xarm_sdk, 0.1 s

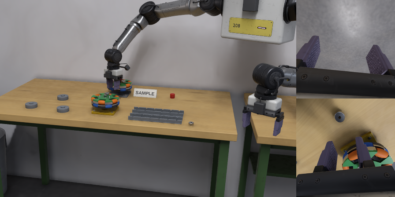R 310 -665 105, 0 -1 -100, -6 100 -1, 39. L 563 289 210, 0 0 -100, 0 100 0, 94. Base. Camera 1630 685 645, -73 -61 -31, -64 76 2
right.set_servo_cartesian([310.2, -664.6, 105.0, -179.5, -0.2, -176.4])
right.set_gripper_position(355)
left.set_servo_cartesian([562.7, 288.8, 210.2, -179.9, 0.0, 180.0])
left.set_gripper_position(850)
base.move(0.0, 0.0, 0.0)

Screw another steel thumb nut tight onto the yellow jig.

right.set_servo_cartesian([288.9, -675.0, 78.0, -179.5, -0.1, -178.6])
left.set_servo_cartesian([563.0, 289.1, 210.4, -180.0, 0.0, 180.0])
base.move(-0.1, -0.1, 0.0)
